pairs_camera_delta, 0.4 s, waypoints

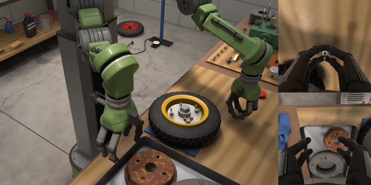R -47 139 782, 0 79 62, 58 -50 64, 72, tips 19 -44 147, 18 44 147, -18 44 147, -18 -44 147. L 360 75 1066, 0 79 61, 68 45 -58, 0, tips 19 7 146, 18 -3 145, -18 -7 146, -18 7 146. Base. Camera 1566, 0 -79 -61

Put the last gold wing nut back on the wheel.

R: position x=-1 y=+0 z=+0 grip=+1 thumb thumb_x=+0 thumb_y=+1 thumb_z=+0 index index_x=+0 index_y=+0 index_z=+0 middle middle_x=+0 middle_y=+0 middle_z=+0 ring ring_x=+0 ring_y=+0 ring_z=+0 | L: position x=-33 y=-61 z=-43 rotation rx=+0.1 ry=-0.1 rz=+0.1 thumb thumb_x=+0 thumb_y=-10 thumb_z=-5 index index_x=+0 index_y=+14 index_z=-7 middle middle_x=+0 middle_y=+15 middle_z=-8 ring ring_x=+0 ring_y=-16 ring_z=-8 | base forward=+0 left=+0 turn_left=+0.0
